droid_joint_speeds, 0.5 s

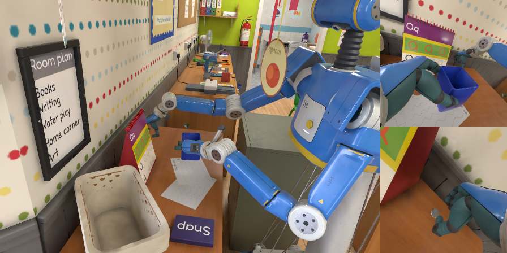R joints 42 28 -11 59 28 -62 9, 743 -306 53, -1 0 -100, 100 -2 -1, 28, tips 16 17 107, 16 77 108, 7 43 74. L joints 17 14 -33 107 30 -46 64, 531 -100 132, 0 -87 -50, -100 0 0, 75, tips 15 -1 125, 21 -92 126, 4 -91 126. Torso joints 647. Base. Camera 565 832 642, -2 -91 -41, -100 0 6

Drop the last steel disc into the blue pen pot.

[0.07, -0.03, 0.00, -0.19, -0.03, 0.10, 0.02, 0.71, 0.000, 0.000, 0.000, 0.000, 0.000, 0.000, 0.000, 0.000, 0.000, 0.00, 0.00, 0.00, 0.00, 0.00, 0.00, 0.00, 0.37, 0.000, 0.000, 0.000, 0.000, 0.000, 0.000, 0.000, 0.000, 0.000, 0.000, 0.000, 0.000, 0.000]
